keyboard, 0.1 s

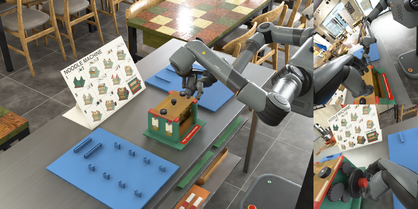R 162 1097 1540, -32 53 -79, -76 35 55, 30, tips 16 24 123, 26 70 125, 6 70 124, -14 68 121. L 132 894 1319, 0 100 -1, -27 -1 -96, 40, tips 17 -18 124, 26 -74 125, 6 -75 125, -15 -76 121. Base. Camera 1172, 0 59 81, 100 0 0

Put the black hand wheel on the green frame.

R> d3 r6 w8 L> x1
